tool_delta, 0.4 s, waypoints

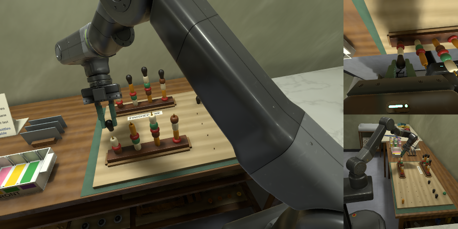R -237 375 456, 9 86 -49, 98 0 18, 24. Base. Camera 533, -6 61 79, 100 9 0

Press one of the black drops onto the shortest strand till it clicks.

R489500508500500500491 B500500500
